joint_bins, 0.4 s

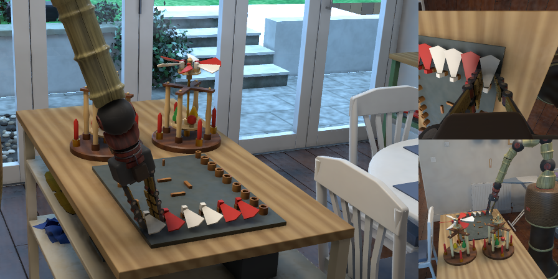R joints 42 10 84 65 60 15 -9, 453 -304 844, 32 0 -95, -95 2 -32, 27. Torso joints 383. Base. Camera -308 -1543 1561, 56 75 -33, 81 -58 5

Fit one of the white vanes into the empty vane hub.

127 121 118 144 121 128 135 43 128 128 128 128
